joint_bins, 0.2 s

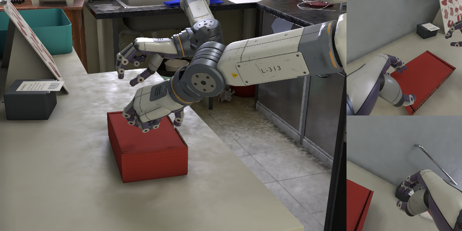R joints 42 35 -91 112 -32 -87 100, 527 -115 913, 61 -9 -79, 78 -12 61, 20, tips 15 30 124, 23 64 125, 6 64 125, -10 40 66, -21 39 60. L joints 52 55 -81 99 88 -24 19, 515 137 903, -19 -53 -83, -93 37 -3, 64, tips 15 -7 124, 23 -87 125, 6 -86 125, -9 -40 66, -21 -39 60. Torso joints 788. Base. Camera 733 1047 1311, -24 -89 -39, -96 27 0

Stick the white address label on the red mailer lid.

127 137 125 108 105 138 149 54 128 128 128 128 128 128 128 128 128 128 128 128 128 128 128 128 128 128 128 128 128 128 171 128 128 128 128 128 128 128 128 128 128 128 128 128 128 128 128 128 128 128
